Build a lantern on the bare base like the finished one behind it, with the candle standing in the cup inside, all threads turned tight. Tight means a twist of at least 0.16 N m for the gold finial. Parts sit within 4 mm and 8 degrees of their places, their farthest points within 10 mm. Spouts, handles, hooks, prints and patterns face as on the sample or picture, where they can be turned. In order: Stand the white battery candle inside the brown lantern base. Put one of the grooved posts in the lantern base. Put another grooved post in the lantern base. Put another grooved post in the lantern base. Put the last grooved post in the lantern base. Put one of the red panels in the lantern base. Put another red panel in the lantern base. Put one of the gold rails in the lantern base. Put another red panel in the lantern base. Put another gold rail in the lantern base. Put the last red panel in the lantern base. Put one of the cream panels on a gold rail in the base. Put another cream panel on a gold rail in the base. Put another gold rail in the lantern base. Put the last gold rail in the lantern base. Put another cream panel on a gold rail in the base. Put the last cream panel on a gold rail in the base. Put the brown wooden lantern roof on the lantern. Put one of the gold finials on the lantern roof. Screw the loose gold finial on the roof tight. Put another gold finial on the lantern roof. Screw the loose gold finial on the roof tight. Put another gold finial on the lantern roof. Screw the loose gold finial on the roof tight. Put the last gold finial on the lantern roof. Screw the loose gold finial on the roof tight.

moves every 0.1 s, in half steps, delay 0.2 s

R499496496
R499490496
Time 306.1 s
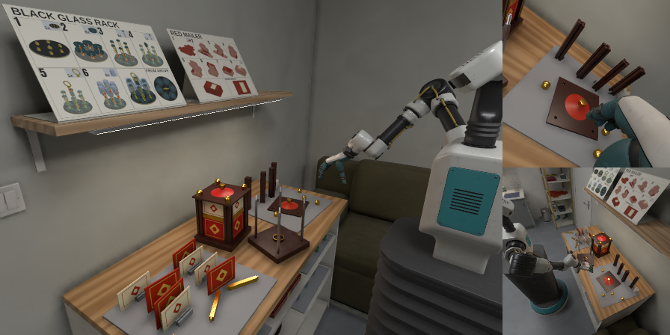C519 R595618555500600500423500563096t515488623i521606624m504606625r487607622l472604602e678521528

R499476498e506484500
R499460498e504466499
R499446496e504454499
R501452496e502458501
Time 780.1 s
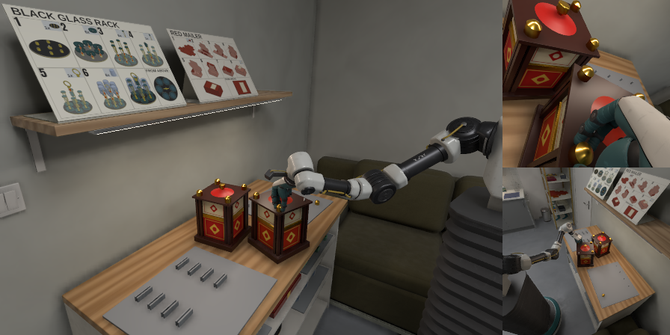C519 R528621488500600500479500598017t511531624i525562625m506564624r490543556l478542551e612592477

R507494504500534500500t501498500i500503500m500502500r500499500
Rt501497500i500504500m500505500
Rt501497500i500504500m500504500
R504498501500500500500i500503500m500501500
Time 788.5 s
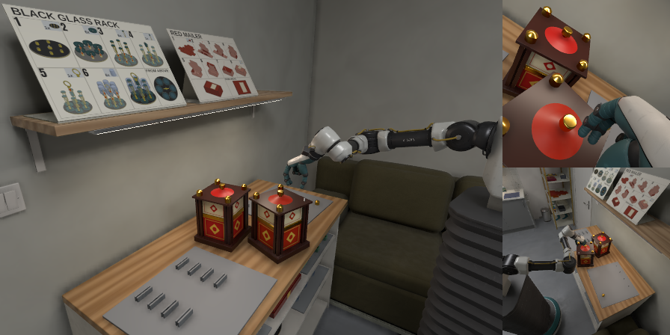C519 R545605507500600500425500566041t514519624i524575625m506575625r490541566l478539559e626571543

hold
R499496496
hold
hold
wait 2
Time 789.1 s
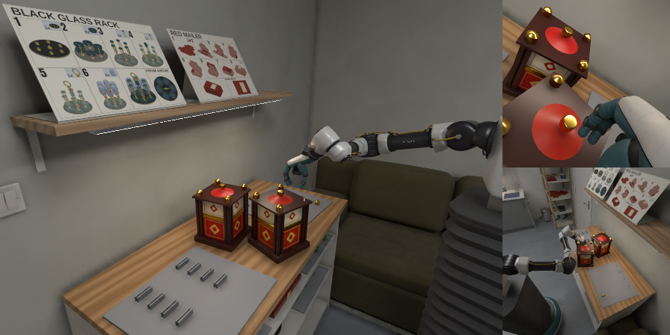C519 R545605507500600500425500566041t514519624i524575625m506575625r490541566l478539559e626575541

B499499497
B496494487
R502498499 B491488474
B486482461
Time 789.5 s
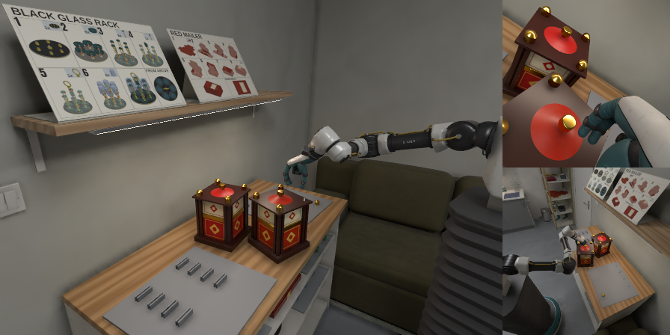C519 R545605510500600501426499567041t514519624i524575625m506575625r490541566l478539559e627575543

B482478450
B479475443
B477472438
B476472436
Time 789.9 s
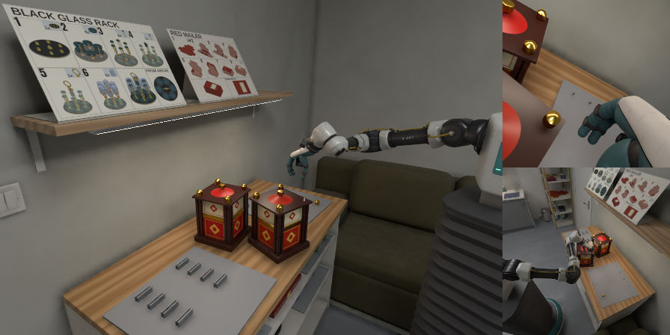C519 R555606546500600500436500577041t514519624i524575625m506575625r490541566l478539559e641575567

R505494497 B478474440
B480476444
B483479453
B487484464
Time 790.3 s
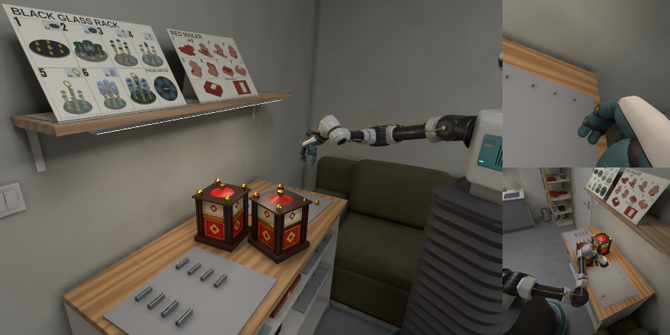C519 R576605588499600500451500587041t514519624i524575625m506575625r490541566l478539559e663574593

B492490477
hold
hold
hold
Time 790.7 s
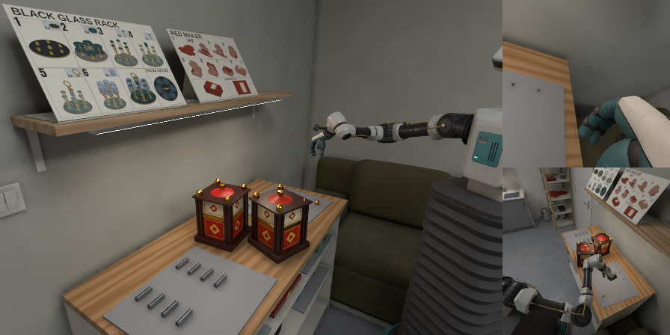C519 R587605605499600500458500591041t514519624i524575625m506575625r490541566l478539559e674575603

hold
hold
hold
hold
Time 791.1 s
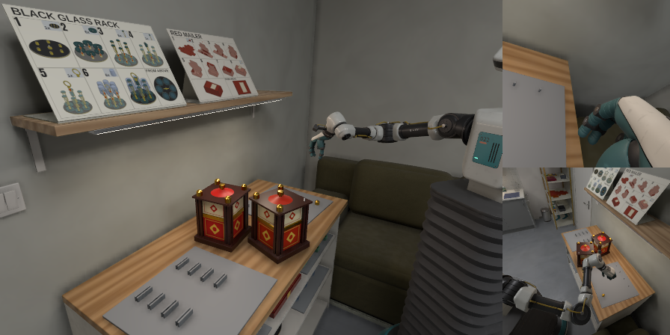C519 R586605604500600500458499591041t514519624i524575625m506575625r490541566l478539559e674574603

hold
hold
hold
hold
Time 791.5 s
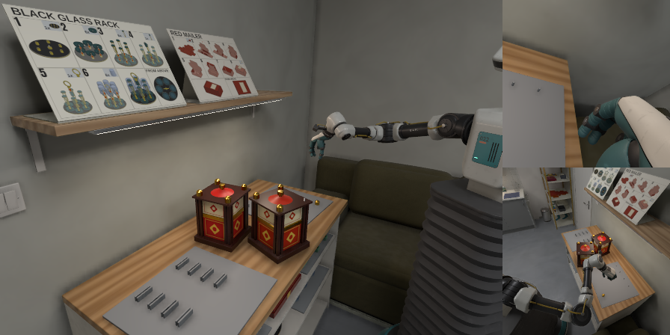C519 R586605604500600500458500591041t514519624i524575625m506575625r490541566l478539559e674574603

R496502507
R493510520
R486528539500498500500
R481546553500496500500
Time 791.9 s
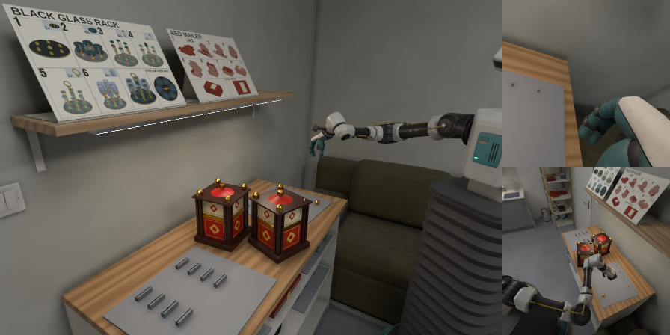C519 R585606606500600500458500591041t514519624i524575625m506575625r490541566l478539559e674575602

R481572559500496500500
R484590558500496500500
R493606545500496500500
R503612528501496502500
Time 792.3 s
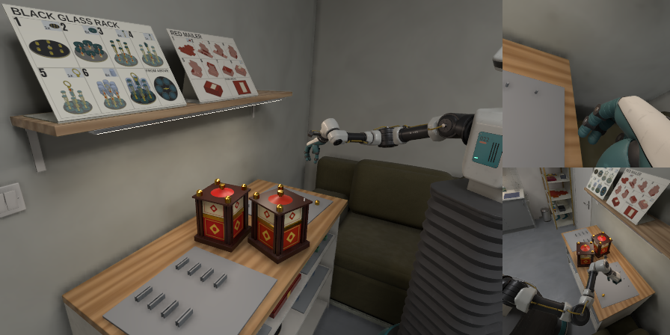C519 R582620617500600500455500589041t514519624i524575625m506575625r490541566l478539559e674583599

R518616504502494501500
R529614484
R536608465500496500500
R541600454500496500500
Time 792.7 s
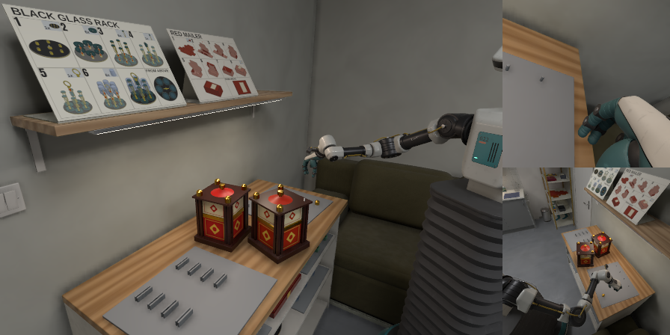C519 R584643620500600500452500588041t514519624i524575625m506575625r490541566l478539559e678595595

R540584448500496500500
R536570449501496502500
R525548462
R517532477500498500500
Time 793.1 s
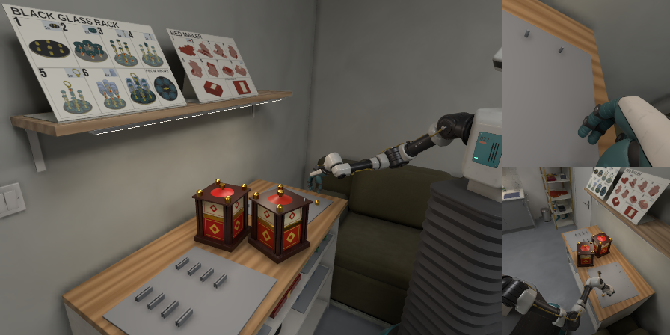C519 R591661611500600500450500587041t514519624i524575625m506575625r490541566l478539559e686605589

R508514490
hold
hold
hold
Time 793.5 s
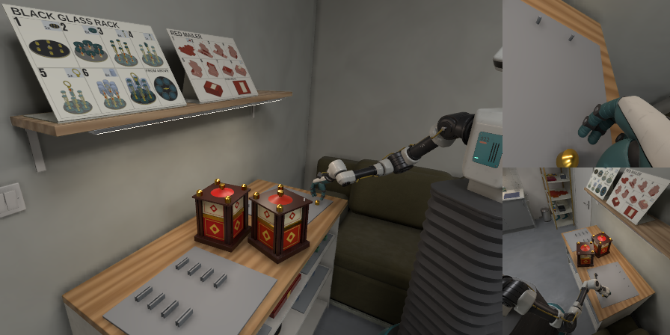C519 R593665608500600500449500586041t514519624i524575625m506575625r490541566l478539559e688608587

R499504498t501504500i500496500m500496500
R501512498
R501526498i500496500m500495500
R501534498t500503500i500497500
R501532498
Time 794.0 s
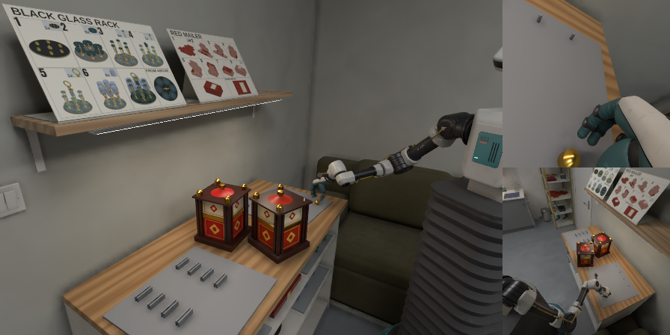C519 R594667608500600500449500586034t515522624i524572625m506571625r490541566l478539559e688610585

R499522498t500503500m500498500
R499510498t501513497i499494499m500493498r500500498l501500498
R499504498t500503500i500496500m500496500r500500501l501500500
Rt500501501r500500501
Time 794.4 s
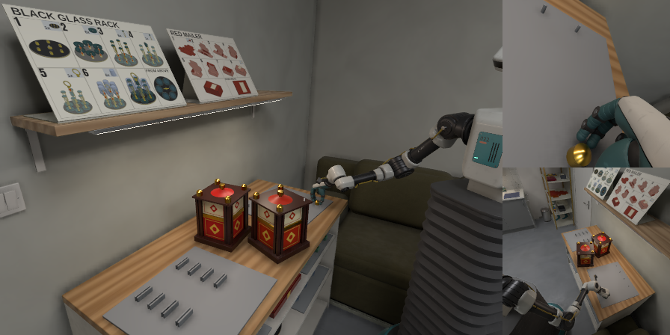C519 R594674608500600500449500586028t515525624i524569625m506568625r490541566l478539559e687613582

R502500499t500503500m500498500r500500501
Rt502519495i499492498m500491497r500500497l500500498
Rt503528489i498487495m500486494
Rt502522492i498489496m500488495r500500497l500500497
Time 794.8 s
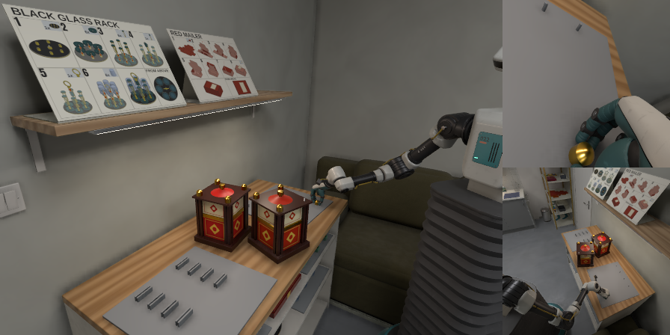C519 R593674608500600500449500586020t516530624i524565625m506565625r490540566l479539559e687613581

Rt501516495i499491498m499490497r500500497l501500498
Rt500508498i500495499m499494498l501501498
R501490498t499506499i500497500m500495499r500500497l501501498
R501482498t499504499i499498500m500496499l500500498
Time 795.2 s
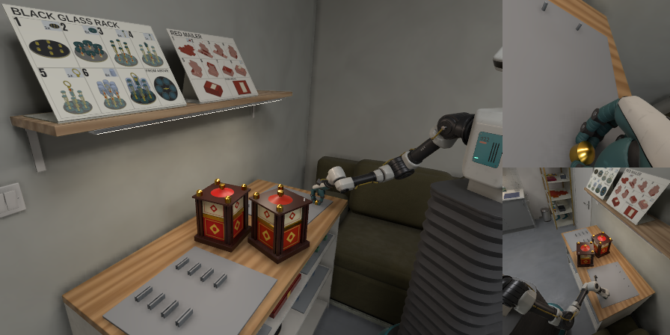C519 R593674608500600500449500586017t516531623i524564625m506564625r490540562l479540556e687613581

R498464492500496500500t500503499i499500500m500497499r500501497l500500498
R493444483500490500500t500502499m500498499l500501499
R488434464500480500500r500501500
R480432439500470500500t500502500l500500501
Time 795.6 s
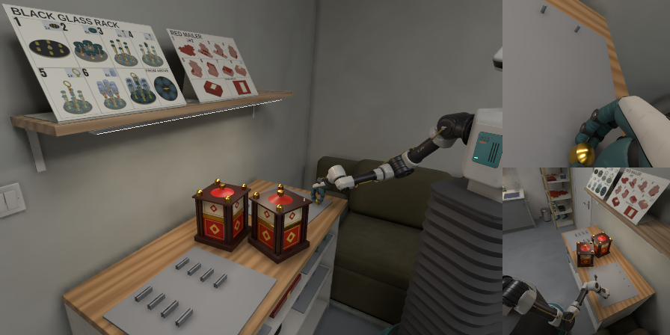C519 R593670607500600500448500585019t515529624i523564625m506564625r490541559l479540553e688610585

R473434422500464500500r500500501
R469436415500460500500t500504499m500497499
R468440413500460500500t500505499
R468442413500460500500
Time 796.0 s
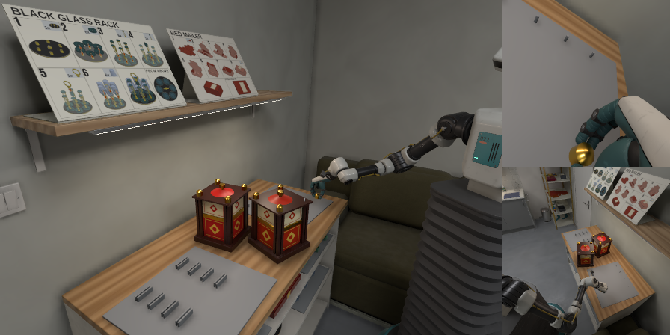C519 R589657595500600500432499573020t515529624i523564625m506564625r490541559l478541554e687608587

R468442413500460500500t500504499
R468442413500460500500t500503499
R470444411500460500500i501499500
R469444409500460500500r500500501l500500501
